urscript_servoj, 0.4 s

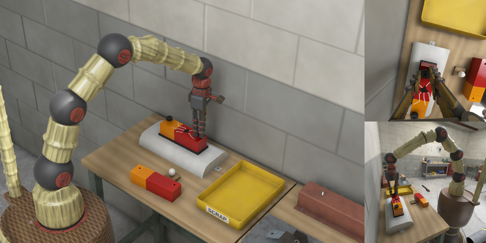R joints 3 21 22 80 0 56 -115, 666 -37 139, 0 0 -100, -93 -38 0, 24. Torso joints 141. Camera -635 -1319 1460, 56 60 -57, 73 -68 0
servoj([0.0572, 0.3631, 0.3924, 1.4043, -0.0043, 0.9757, -2.0132])
rq_move(209)
set_torso([0.141])

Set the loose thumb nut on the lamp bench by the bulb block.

servoj([0.0577, 0.3659, 0.3889, 1.3966, -0.0023, 0.9878, -2.6897])
rq_move(255)
